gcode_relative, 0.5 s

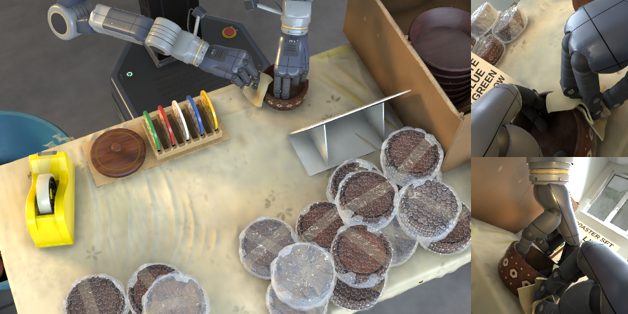R 478 -21 30, 43 43 -80, 62 50 60, 0, tips 16 35 124, 23 44 123, 6 45 125, -10 43 55, -22 42 50. L 510 34 25, 0 0 -100, -81 58 -1, 40, tips 16 -25 124, 22 -87 125, 5 -73 125, -10 -37 59, -21 -37 55. Camera 1363 -508 1408, -46 22 -86, 46 89 -2

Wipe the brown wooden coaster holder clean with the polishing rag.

T1 G91 G1 X-0.3 Y-0.2 Z0.2
T1 M100 (thumb) -2.3 -14.6 8.9
T1 M100 (index) 1.9 6.3 3.1
T1 M100 (middle) 1.2 7.1 5.0
T2 G91 G1 X0.3 Y-2.7 Z0.1 A0.0 B0.3 C25.6 S68.5
T2 M100 (thumb) 7.6 13.2 0.6
T2 M100 (index) -0.2 -4.7 -1.4
T2 M100 (middle) -1.6 -5.4 -0.6
